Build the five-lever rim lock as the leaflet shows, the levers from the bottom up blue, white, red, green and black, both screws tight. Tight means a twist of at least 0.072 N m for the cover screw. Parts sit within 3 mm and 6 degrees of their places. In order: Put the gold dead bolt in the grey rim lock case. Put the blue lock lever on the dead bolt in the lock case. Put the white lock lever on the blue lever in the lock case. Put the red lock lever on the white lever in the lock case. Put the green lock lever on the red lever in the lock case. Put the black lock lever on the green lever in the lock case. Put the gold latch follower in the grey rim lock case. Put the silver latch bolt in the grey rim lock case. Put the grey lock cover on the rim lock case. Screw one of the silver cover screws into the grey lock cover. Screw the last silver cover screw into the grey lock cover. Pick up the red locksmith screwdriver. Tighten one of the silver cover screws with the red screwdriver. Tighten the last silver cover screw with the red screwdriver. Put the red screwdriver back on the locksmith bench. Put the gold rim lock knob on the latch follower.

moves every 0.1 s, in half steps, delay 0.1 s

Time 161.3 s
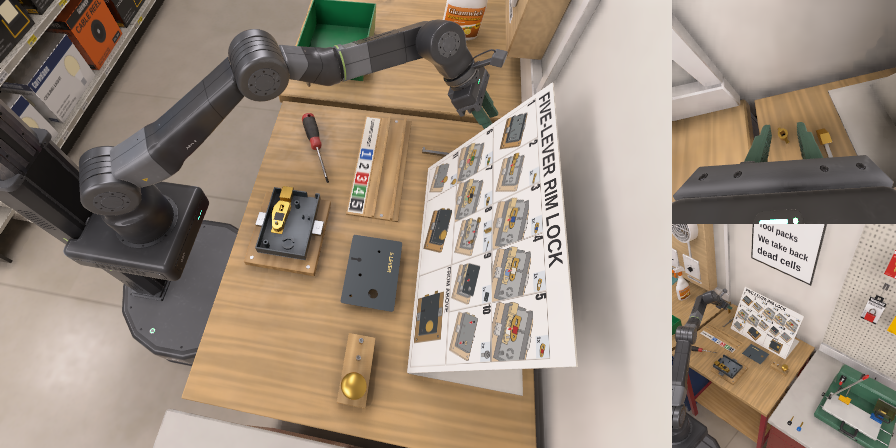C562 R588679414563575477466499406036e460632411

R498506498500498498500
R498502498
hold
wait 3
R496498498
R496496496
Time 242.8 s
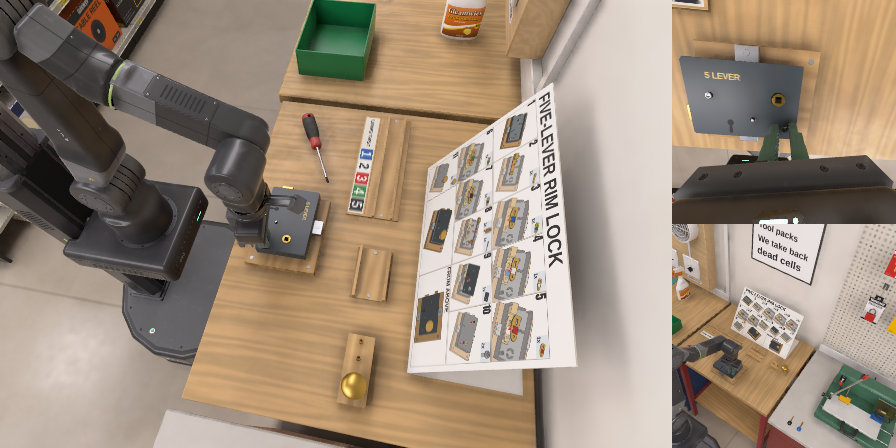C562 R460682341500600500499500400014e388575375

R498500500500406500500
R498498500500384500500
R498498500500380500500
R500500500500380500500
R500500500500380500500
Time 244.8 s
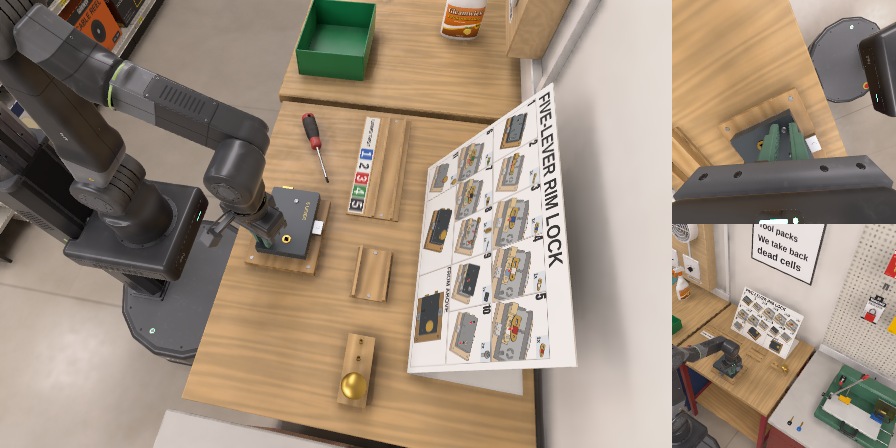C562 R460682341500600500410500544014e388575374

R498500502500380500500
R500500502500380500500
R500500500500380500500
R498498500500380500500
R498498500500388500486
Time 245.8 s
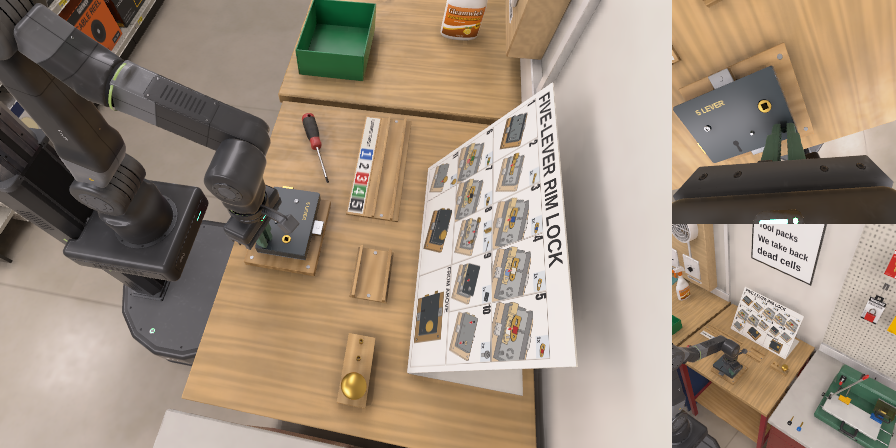C562 R460682341500600500455500411008e389575374

R498500502500510500500
R498500502500550500500
R498500502500594500500
R498500502500616500500
R498500502500620500500
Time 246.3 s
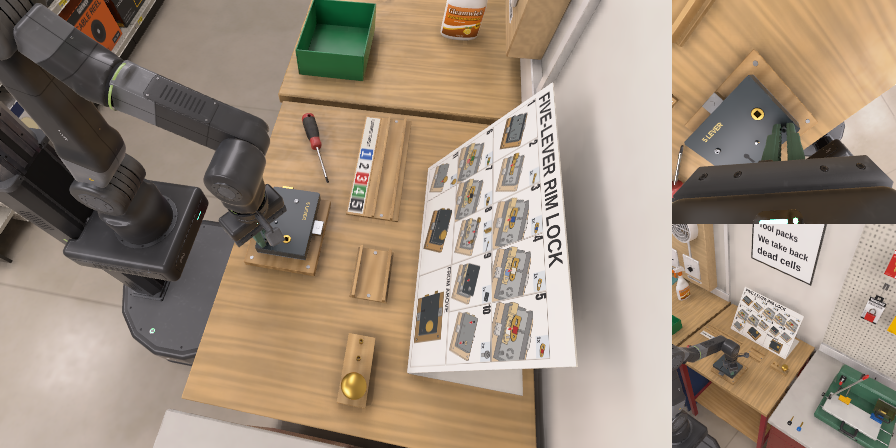C562 R460682341500600500419500441007e388575375

R498500502500620500500
R498500502500620500500
R500500502500620500500
R500500502500620500500
R500500502500620500500
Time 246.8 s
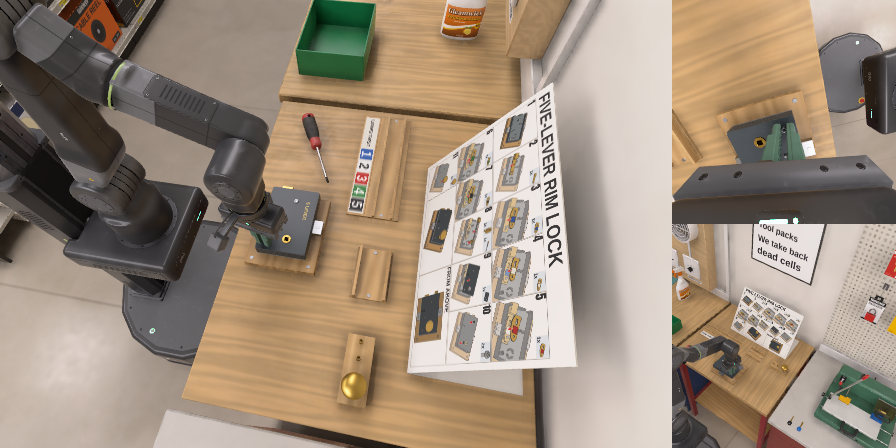C562 R460682341500600500412500548007e388575375

R500500502500620498500
R500500502500620498500
R500500502502620500500
R500500502502620500500
R500500502500620498500
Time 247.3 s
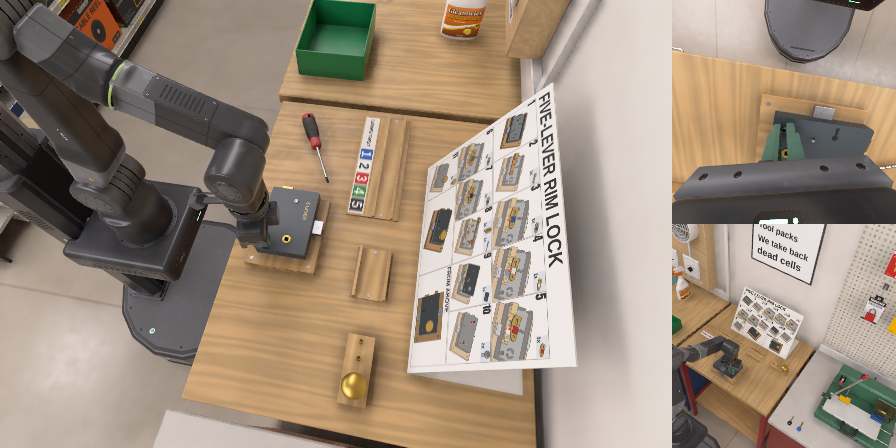C562 R460682341500600500505500600007e388575375

R500500502500620498500
R500500502500620500500
R498500502502618500500
R498500502502618498500
R498500502500620498500
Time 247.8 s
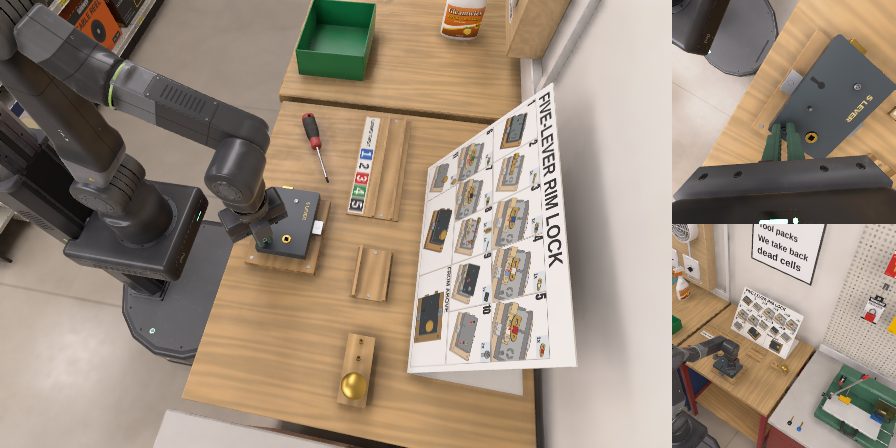C562 R460682341500600500592500539007e388575375

R498500502500620500500
R498500502502620500500
R498500502502612500500
R498500502500570500500
R498500502500526500500
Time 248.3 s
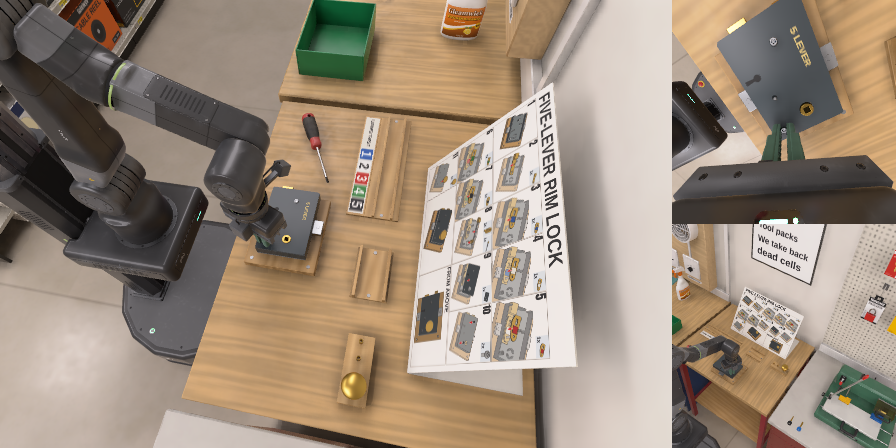C562 R460682341500600500580500439007e388575375

hold
hold
R498500502500498500514
R498500502500498500507
hold
R500500500
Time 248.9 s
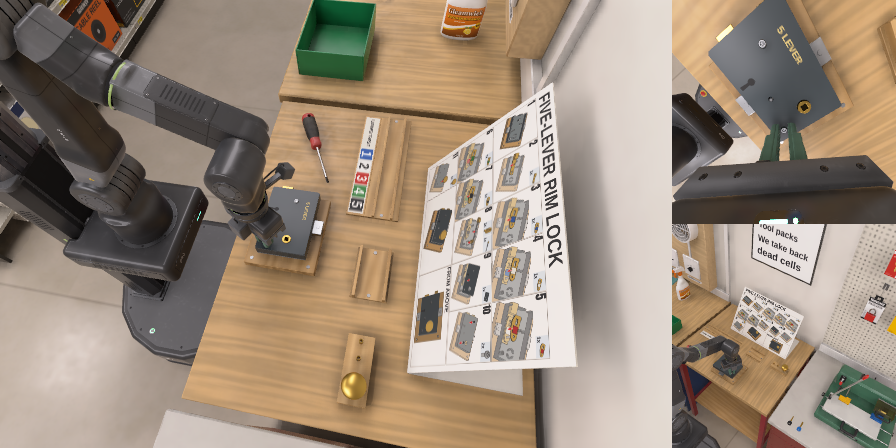C562 R460682341500600500576500436021e388575375

hold
hold
R498498500500492500500
R498498500500450500500
R500500500500406500500
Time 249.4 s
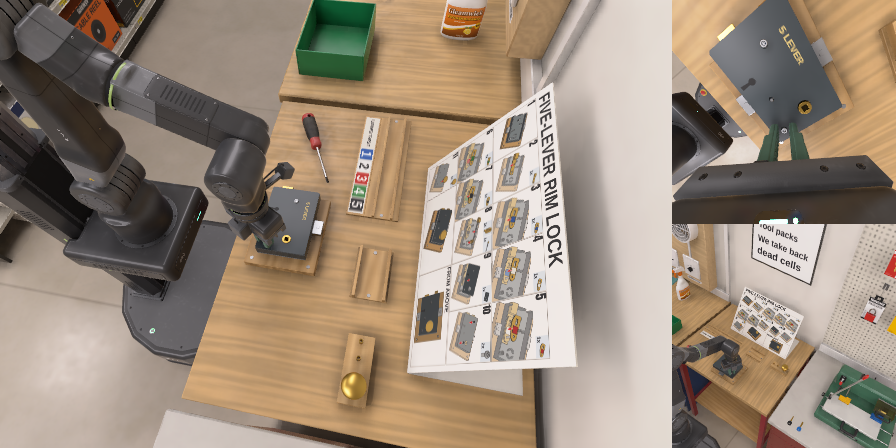C562 R460682341500600500578500438014e388575375

R500500500500386500500
R500500500500380500500
R498498502500380500500
R498498502500380500500
R498500500500380500500
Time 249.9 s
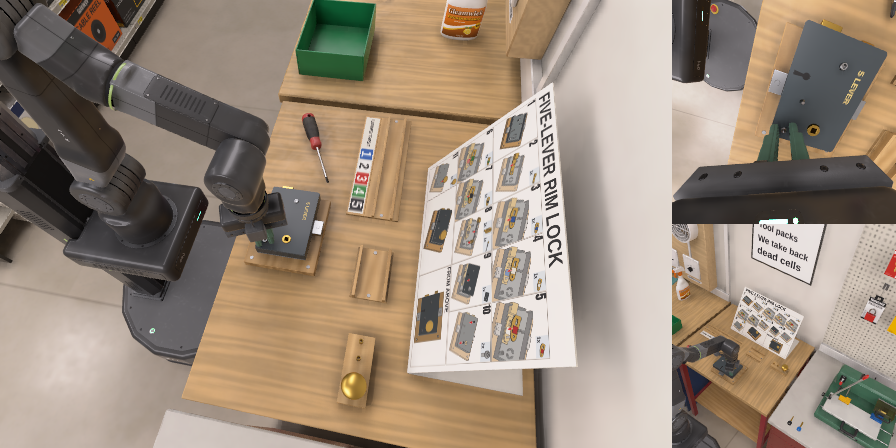C562 R460682341500600500594500533014e388575375

R500500500498380500500
R500500500498380500500
R498498500500380500500
R498500500500380500500
R500500500500380500500
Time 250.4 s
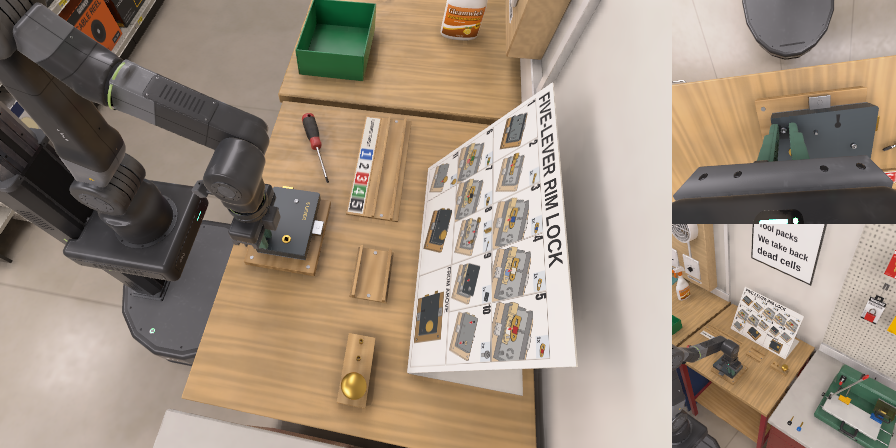C562 R460682341501600500511500599014e388575375

R500500502500380500500
R500498500498380500500
R498498500498380500500
R498500502500380500500
R498500502500382500500
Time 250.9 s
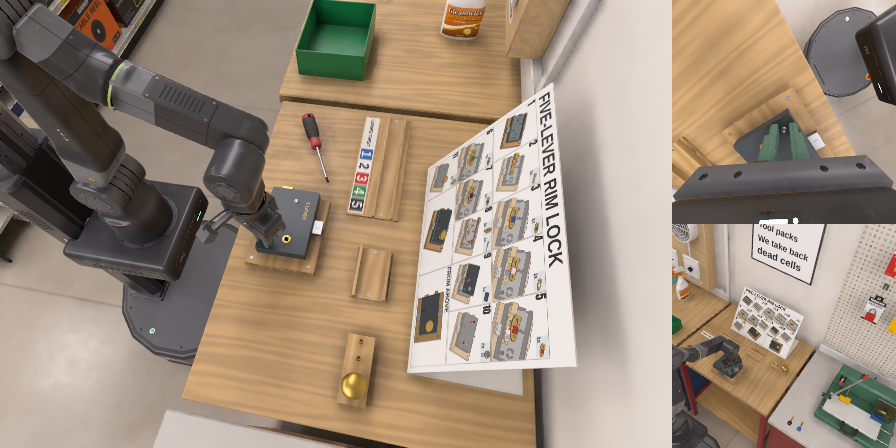C562 R460682341501600500415501553014e388575375

R500498500500382500500
R500498500498380500500
R498500500498380500500
R498500500500380500500
R500500500500388500486
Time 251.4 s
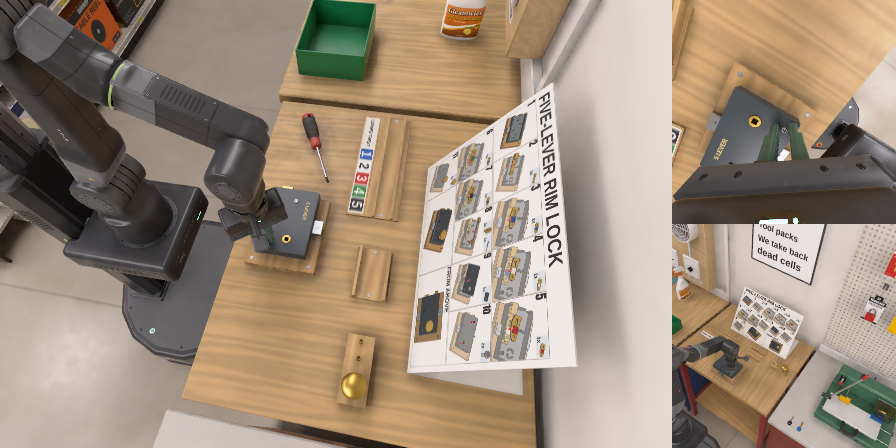C562 R460682341500600500415500447014e388575375

R500500500500430500500
R498498502500474500500
hold
hold
hold
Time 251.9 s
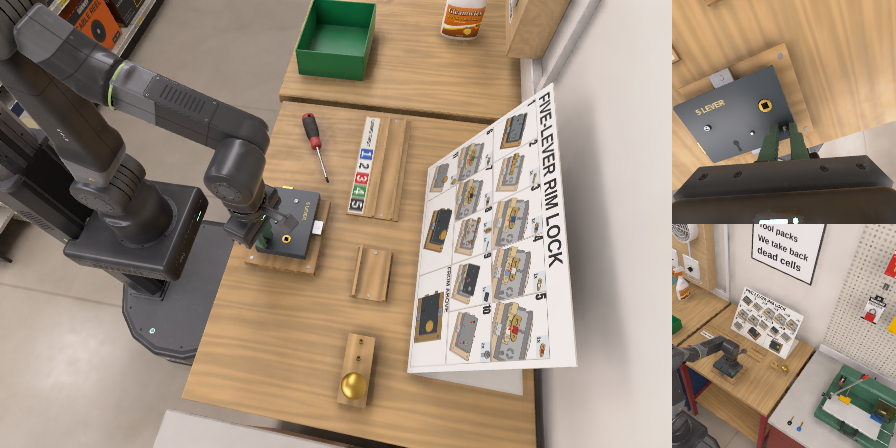C562 R460682341500600500455500411011e388575375

hold
hold
R500500500500508500500
R500500500500550500500
R500500500500596500500
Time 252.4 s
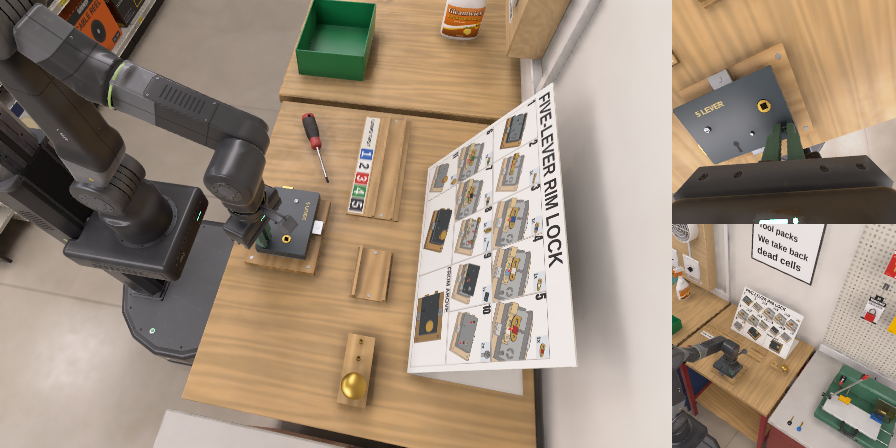C562 R460682341500600500449500414007e388575375

R500500500500616500500
R500500500500618500500
R500500500500620498500
R500500500500620498500
R500500500500620500500
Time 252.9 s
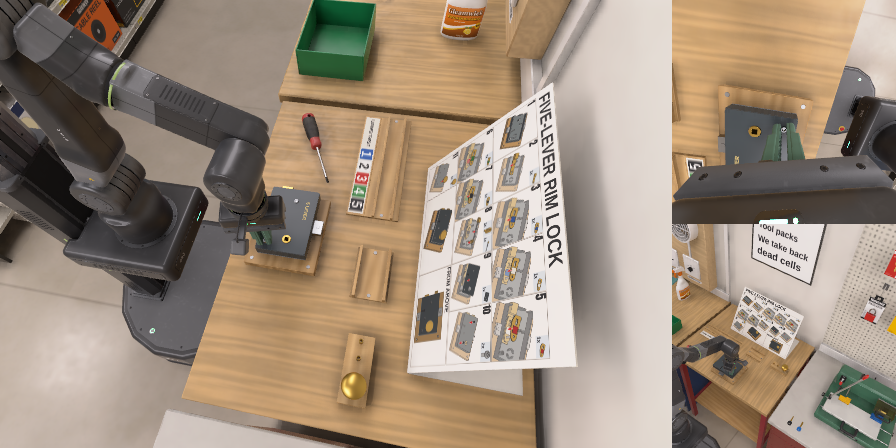C562 R460682341501600500400501505007e388575375

R498500500500620500500
R498500500500620500500
R498500500500620500500
R498500500500620500500
R498500500500620500500
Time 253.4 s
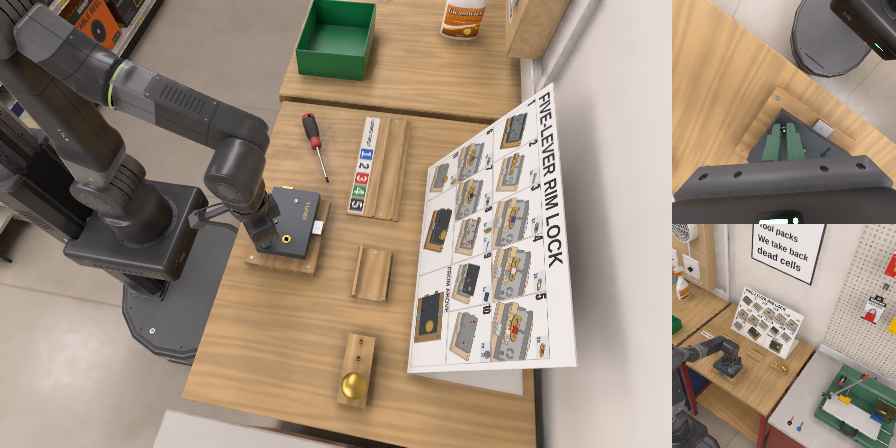C562 R460682341500600499461501592007e388575375

R498500502500620500500
R498500502500620500500
R498500502502620500500
R498500502502620498500
R498500502500620500500
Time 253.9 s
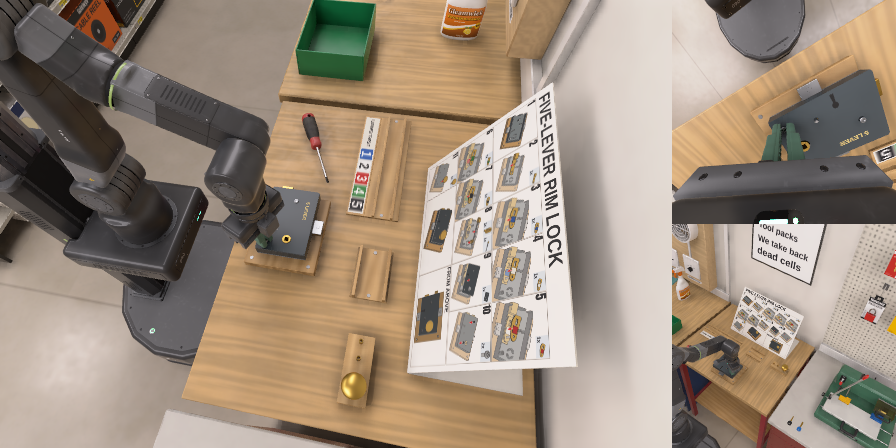C562 R460682341500600500566500575007e388575375

R498500502500618500500
R498500502500618500500
R498500502500620498500
R498500502500620498500
R500500502502612498500
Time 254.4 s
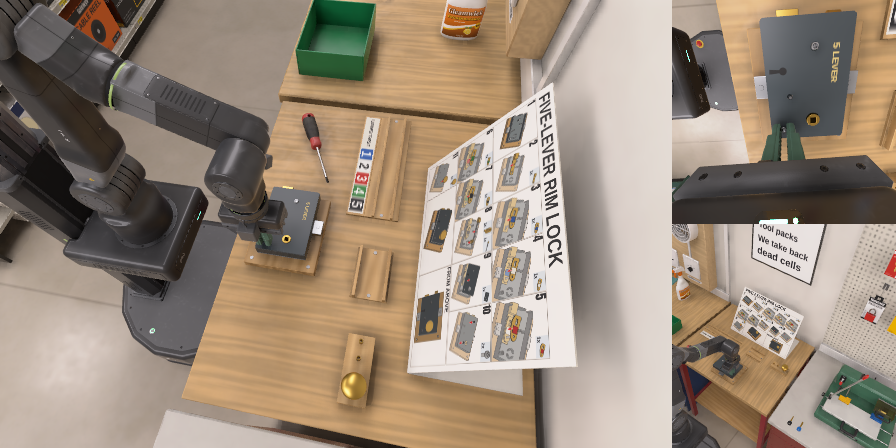C562 R460682341500600499596500473007e388575375

R500500502502570500500
R500500502500526500500
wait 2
R500500502500498500514
R500500502500498500507
hold
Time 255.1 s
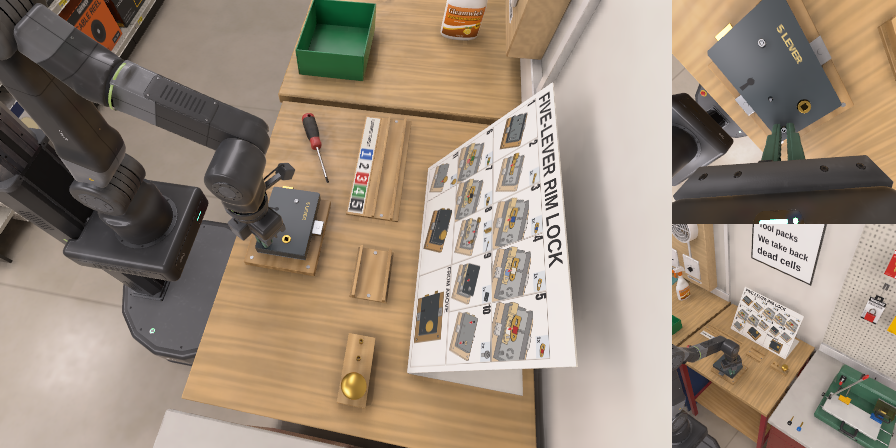C562 R460682341500600499576500435007e388575375

hold
R498500502500492500500
R498500500500450500500
R500498500500406500500
R500498500500384500500
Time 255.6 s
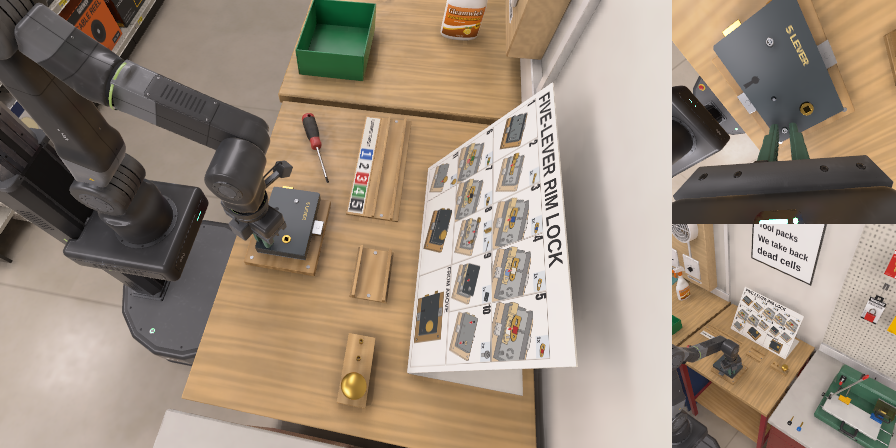C562 R460682341500600499586500448014e388575375

R500498500500380500500
R498500500500380500500
R498500500500380500500
R498500500500380500500
R500500500500380500500
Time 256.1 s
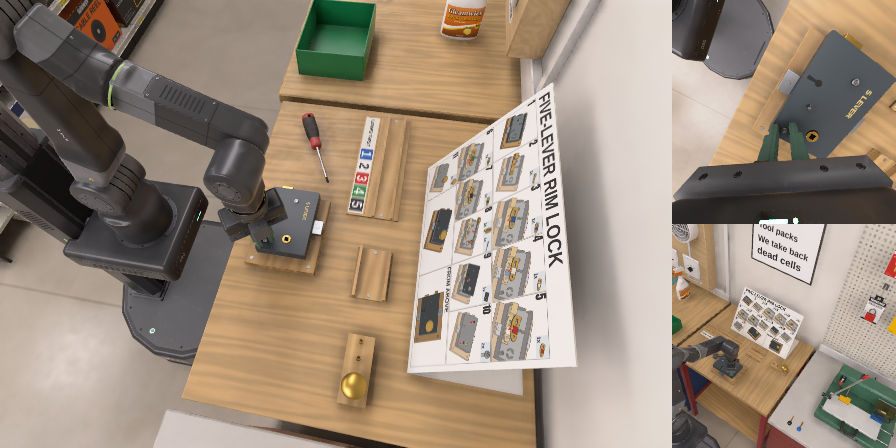C562 R460682341501600500585500553014e388575375

R500500502500380500500
R500498502498380500500
R498498500498380500500
R498500500500380502500
R500500500500380502500
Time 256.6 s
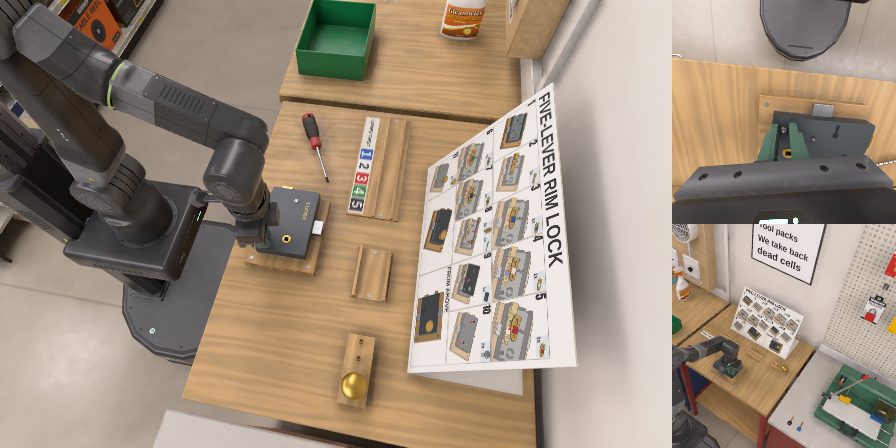C562 R460682341501600500489500599014e388575375

R500500500500380500500
R498498500500382500500
R498498500500382500500
R500498502500380500500
R498500502500380500500
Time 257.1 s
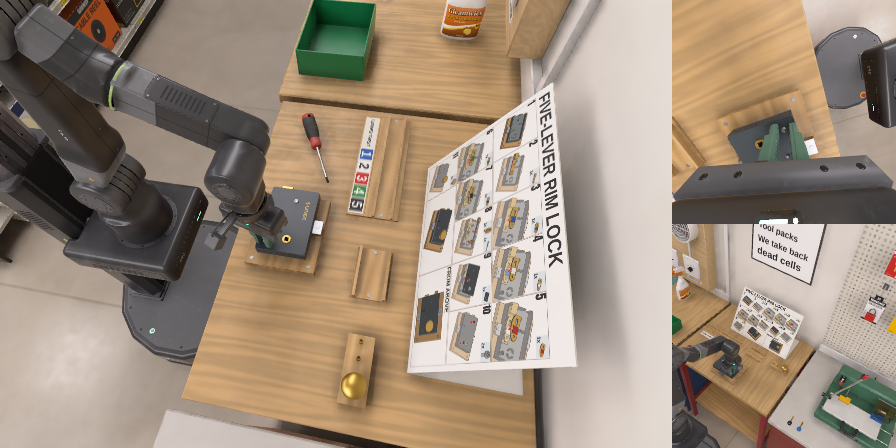C562 R460682341500600500406500533014e389575374

R498500500500380498500
R498500500500380498500
R500498500498380500500
R500498500498388500486
R500500500500430500500
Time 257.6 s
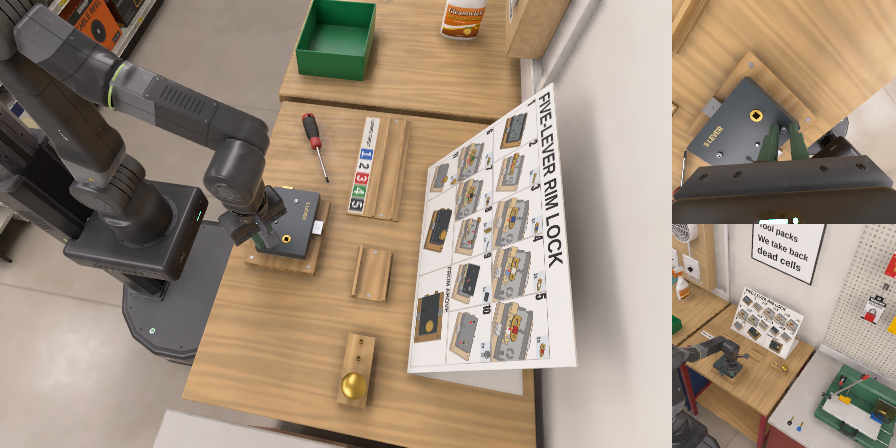C562 R460682341500600500429500429014e388575375

R498500500
R498500502500496500500
hold
hold
R498498502500510500500
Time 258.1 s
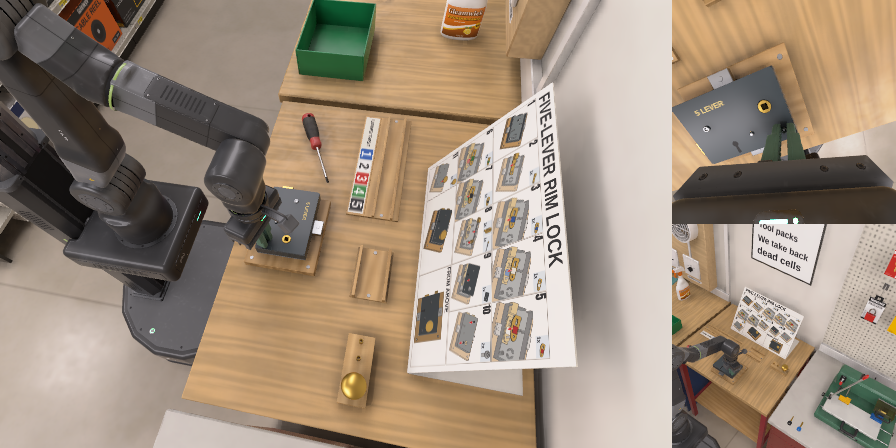C562 R460682341500600500455500411008e388575375

R498498502500550500500
R498498502500594500500
R498498502502616500500
R498498502502620500500
R498498502500622500500
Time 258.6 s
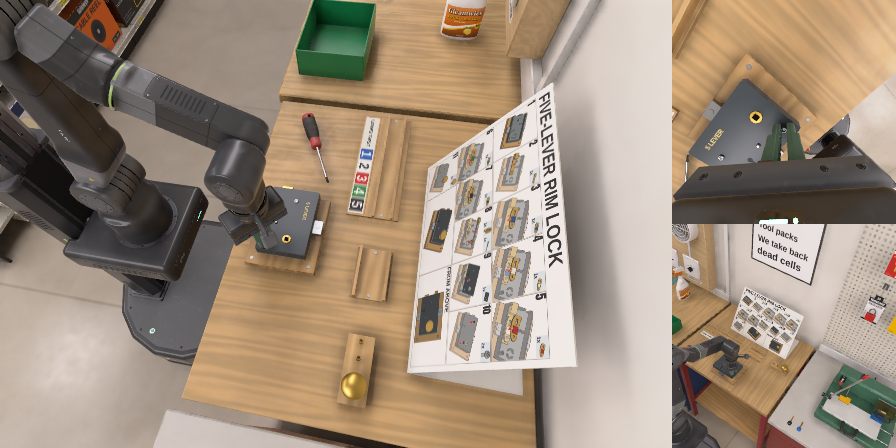C562 R460682341500600500413500450008e388575374

R500498502500620500500
R500498502500620500500
R500498502500620500500
R500498502500620498500
R500498502500620498500
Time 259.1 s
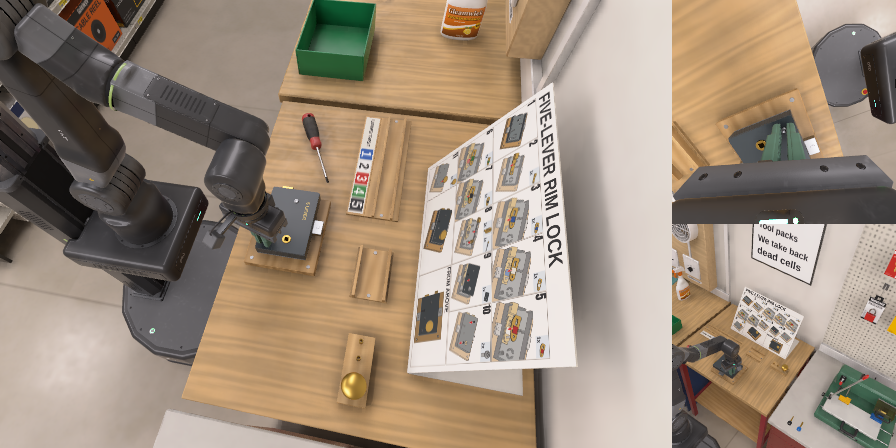C562 R460682341500600500418500557008e389575375

R500498502500620500500
R500498502502620500500
R500498502502620498500
R498498502500620498500
R498498502500620500500
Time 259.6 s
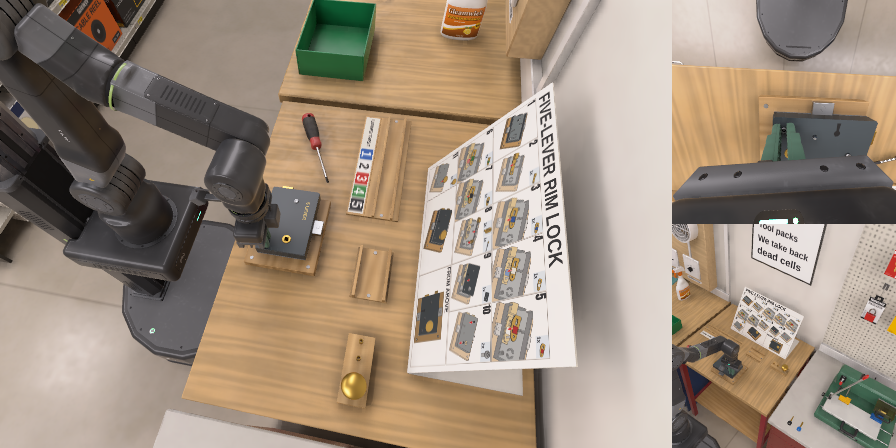C562 R460682341500600500527500596008e388575375

R498500502500620500500
R498498502502620500500
R498498502502618498500
R498498502500618498500
R498498502500620500500
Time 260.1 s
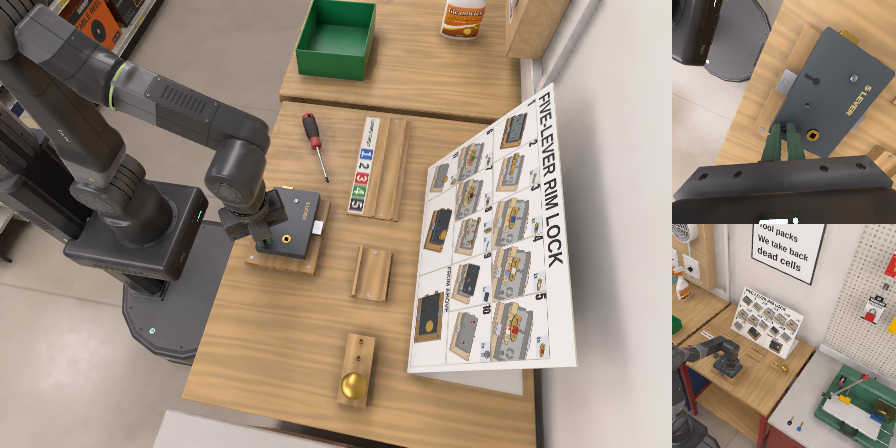C562 R460682341500600500596500529008e388575375

R498498502500620500500
R498498502500612500500
R498498502500570500500
R498498502502526500500
hold
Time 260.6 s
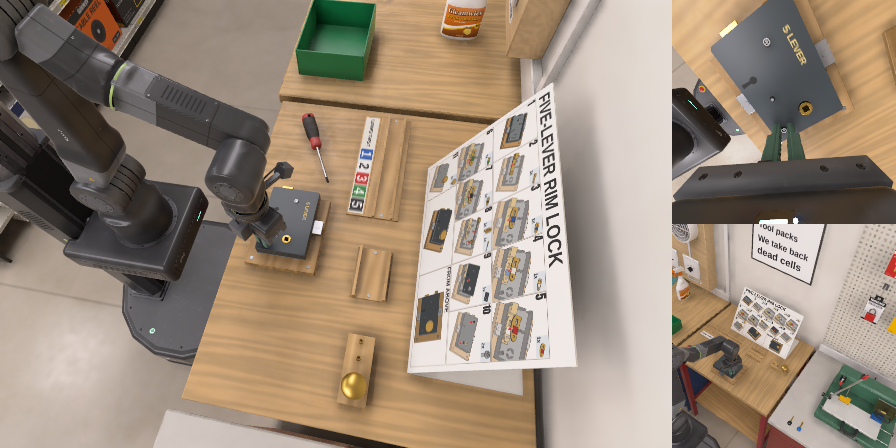C562 R460682341500600499578500437008e389575375

hold
R498498502500500500514
R498498502500500500506
hold
R498498502500498500500
hold
R500500500
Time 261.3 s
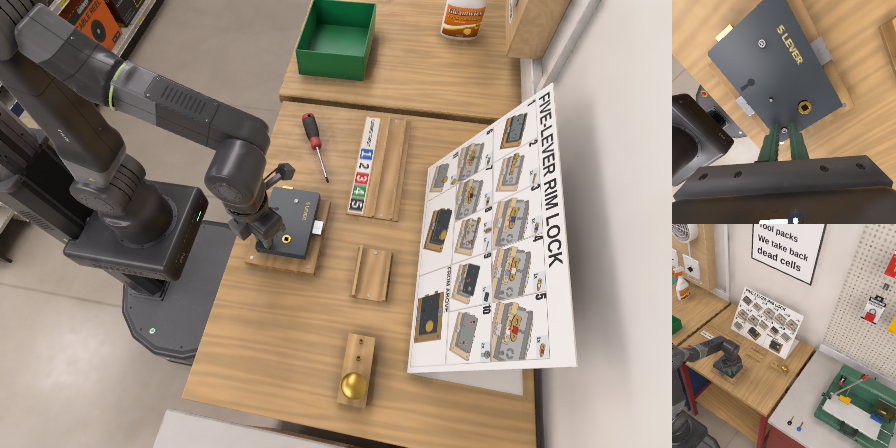C562 R460682341500600500576500435014e388575375

R500500500500492500500
R500500500500450500500
R498500500500406500500
R498500500500384500500
R498498500500380500500
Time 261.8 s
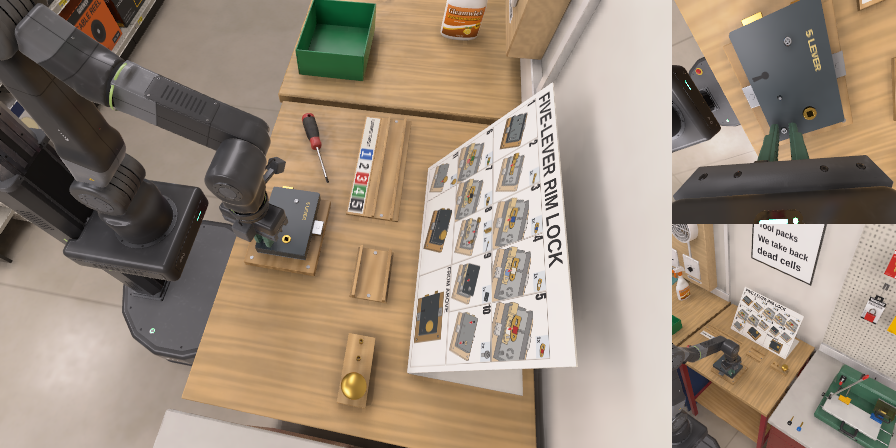C562 R460682341500600500594500467014e389575375

R500498500500380500500
R500498500500380500500
R500500500500380500500
R498500500500380500500
R498500502500380500500
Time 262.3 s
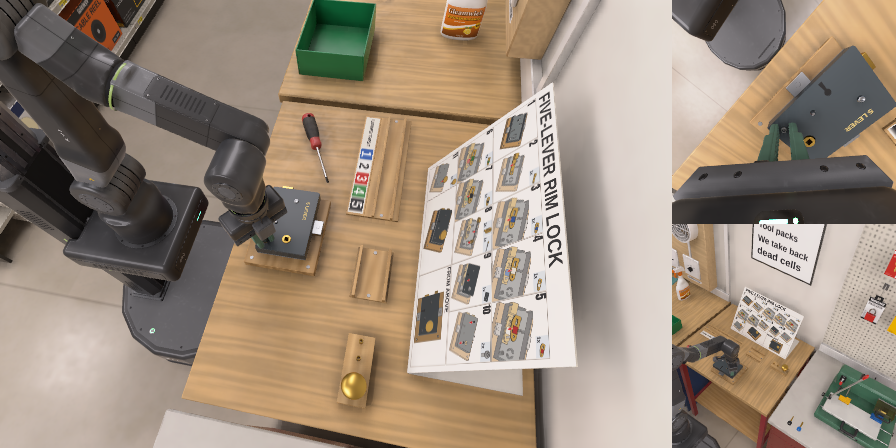C562 R460682341500600500571500571014e388575374

R500498502498380500500
R500498500498380500500
R498500500500382500500
R498500500500382500500
R500500500500380500500
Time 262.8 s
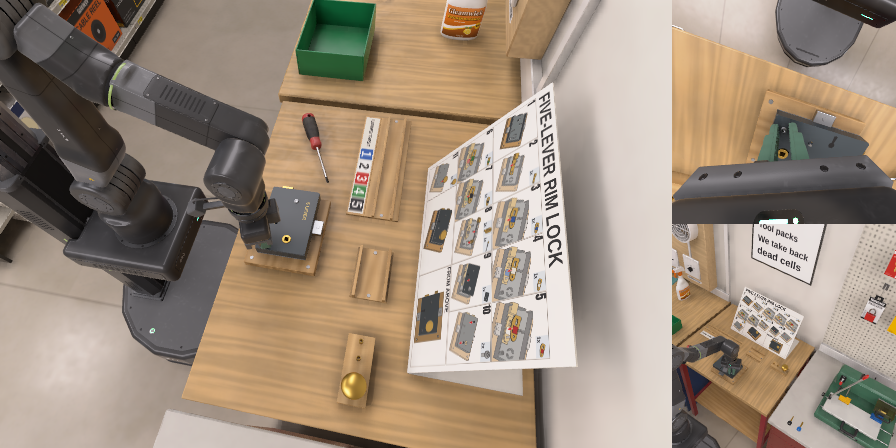C562 R460682341501600500467500594014e388575375

R500498500500380500500
R498498500500380500500
R498500502498380500500
R498500502498380500500
R500498500500380500500
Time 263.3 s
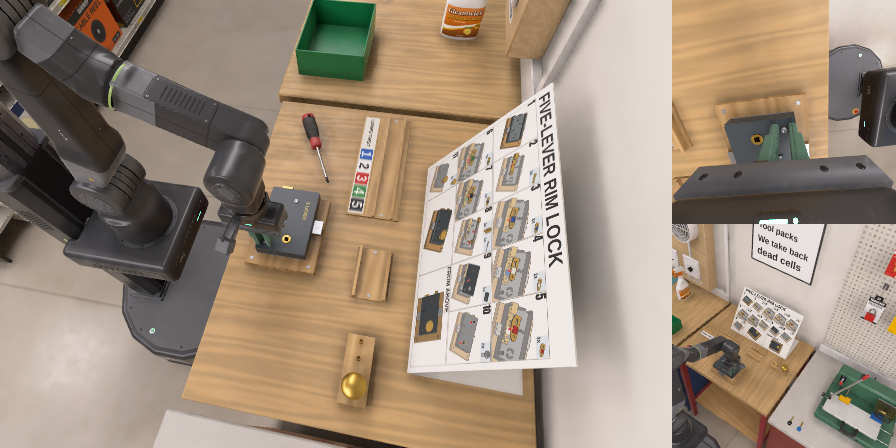C562 R460682341500600500401500511014e388575374

R500498500500380500500
R500500500500380500500
R498500500500388500486
R498500500500430500500
hold
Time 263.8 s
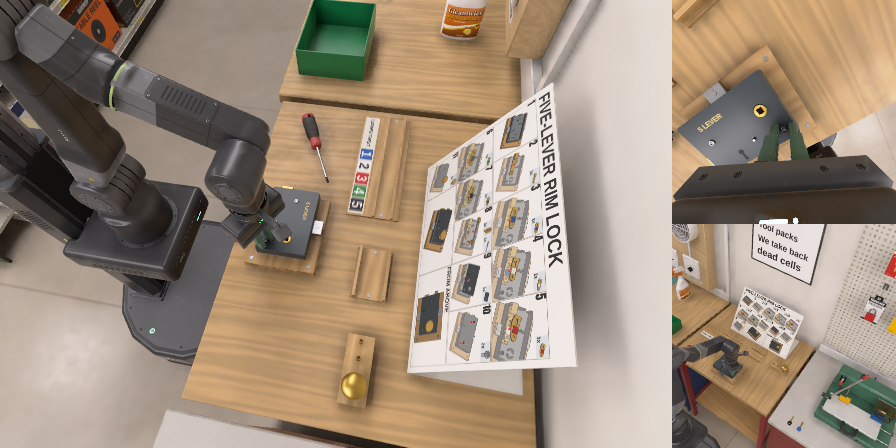C562 R460682341500600500445500416014e389575374

R500498502500496500500
hold
hold
R500498502500510500500
R500498502500550498500
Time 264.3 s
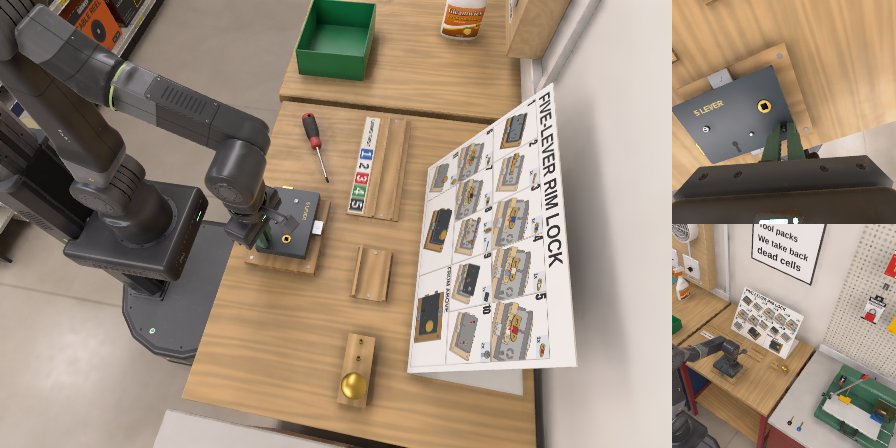C562 R460682341500600500455500411008e389575374

R500498502500594498500
R500498502500616500500
R500500502500620500500
R500500502500620500500
R500500500500620498500
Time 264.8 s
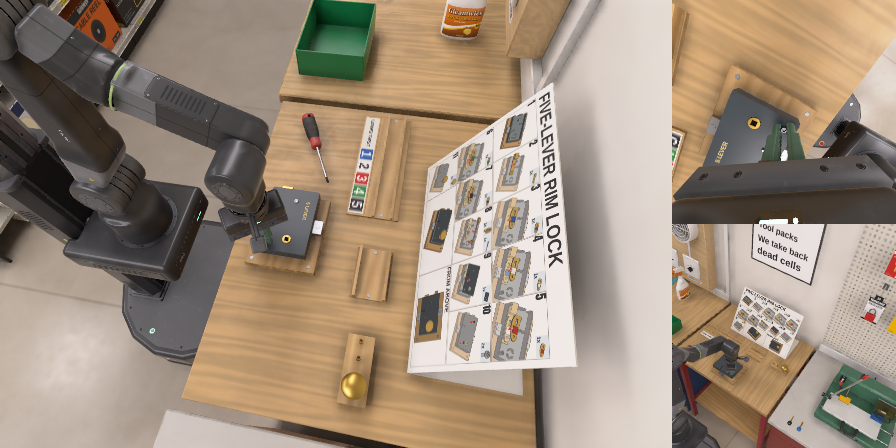C562 R460682341500600500404500471007e389575375

R498500500502620498500
R498500500502620500500
R498500502500620500500
R498500502500620500500
R498500502500620500500
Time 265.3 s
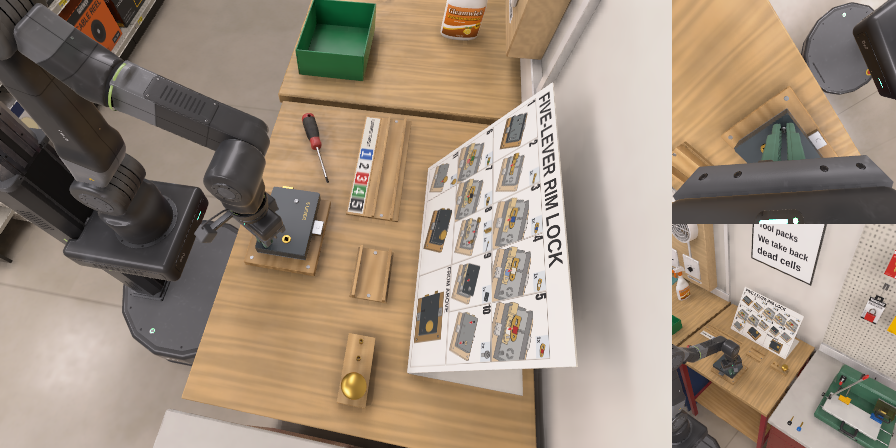C562 R460682341501600500433501574007e388575375

R498500502502620500500
R498500502502620500500
R498500502502620500500
R498500502500620500500
R498500502500620500500
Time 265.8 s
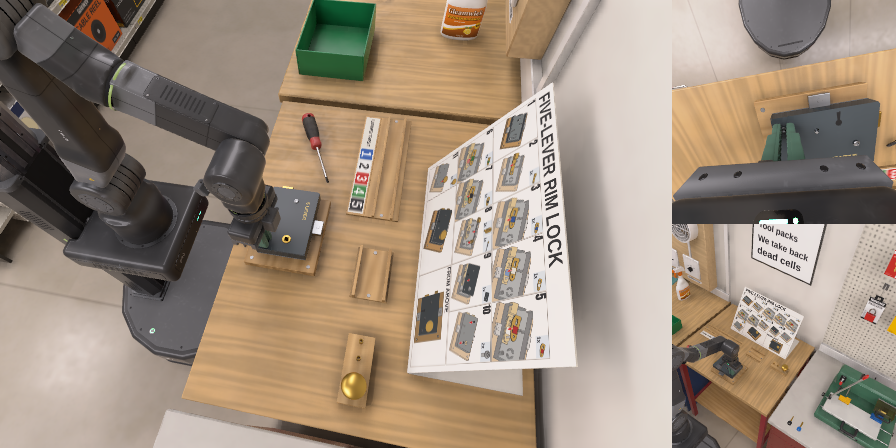C562 R460682341501600499538500593007e388575375

R498500502502620500500
R498500502502620500500
R498500502500620500500
R498500502500620500500
R498500502500620498500
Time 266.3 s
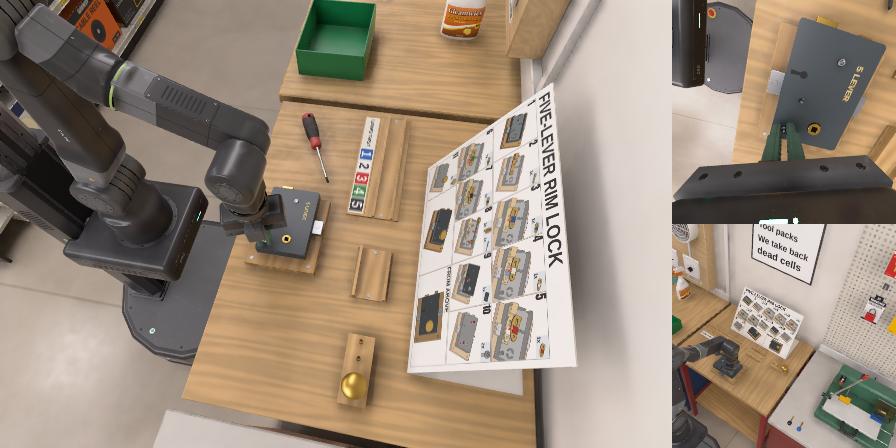C562 R460682341500600499600500506007e389575374

R498500502500610498500
R500500502500570500500
hold
hold
hold
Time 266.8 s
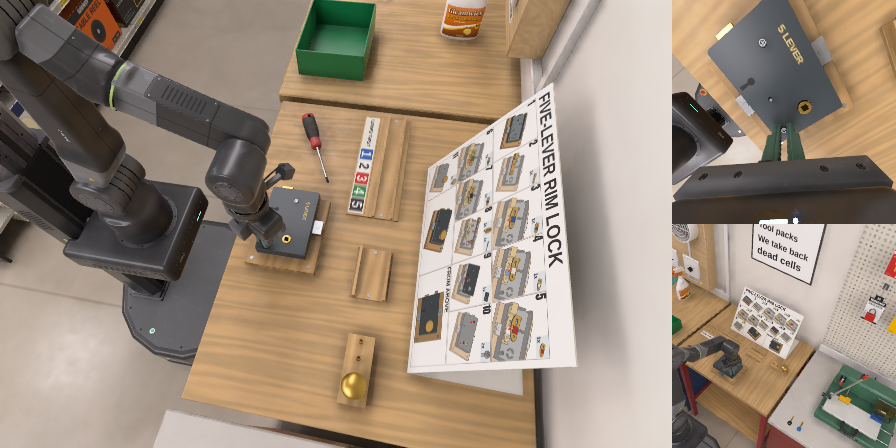C562 R460682341500600499577500436007e389575375

R498500502500500498515
R498500502500500498509
hold
hold
hold
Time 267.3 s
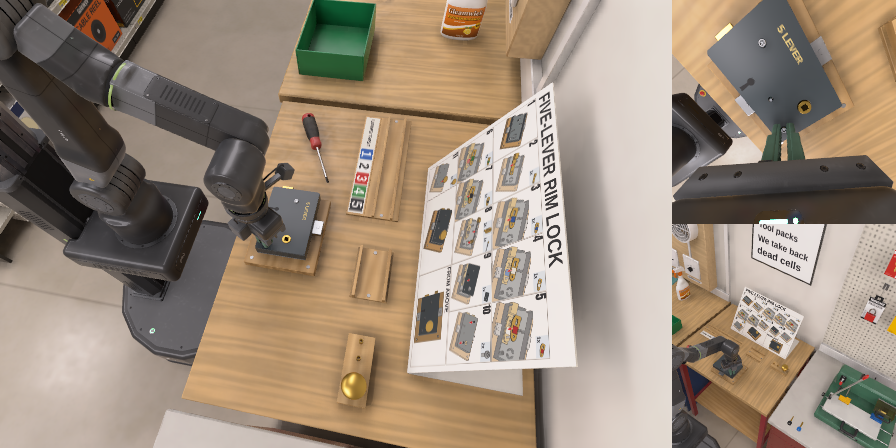C562 R460682341500600499577499436015e388575375

hold
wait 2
R500484504500494500500
R501470514498482500539
R506472536490450499500
R509482559484418501500
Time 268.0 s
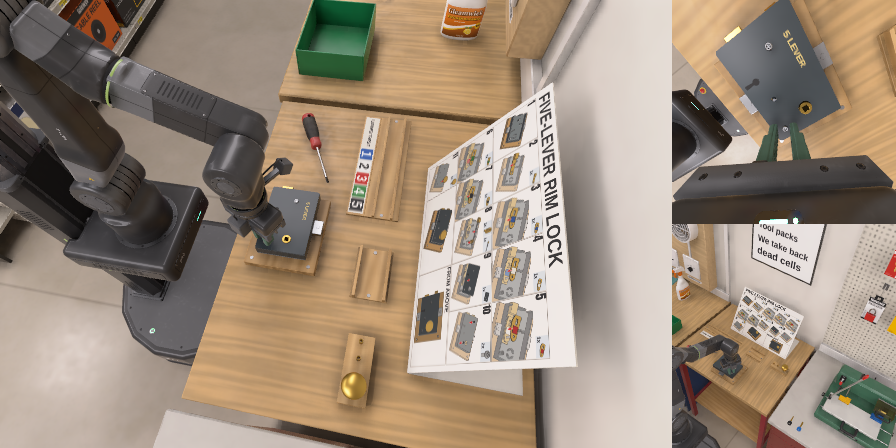C562 R460679342500600499580499441016e386575375

R510486571482404503500
R510488571482400505500
R510490567481400509500
R510492565479402513500
R511492563479404515500
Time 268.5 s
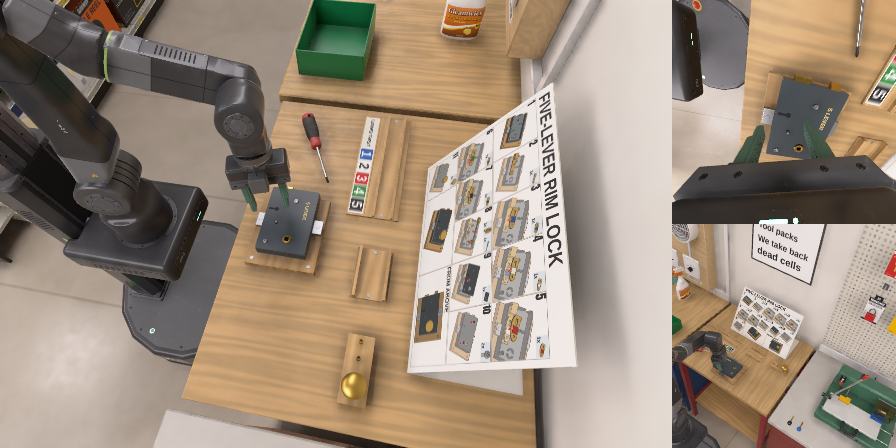C562 R463675360504599484597500523055e380574380

R511492563479404519500
R513494561477404521500
R515496559477404525500
R515498559476406529500
R517498559474408531500
